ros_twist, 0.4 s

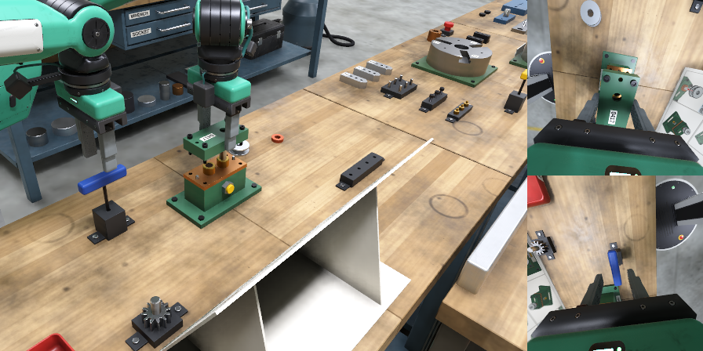R 494 -35 161, 0 0 -100, -97 23 0, 45. L 599 150 143, 0 0 -100, 97 -24 0, 56. Camera 985 -468 580, -34 74 -58, 88 46 7

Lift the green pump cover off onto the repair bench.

right_twist: {linear: {x: 0.000, y: 0.000, z: 0.000}, angular: {x: 0.00, y: 0.00, z: 0.00}}
right_gripper: {position: 0.045}
left_twist: {linear: {x: 0.048, y: 0.164, z: 0.033}, angular: {x: 0.00, y: 0.00, z: 0.00}}
left_gripper: {position: 0.046}
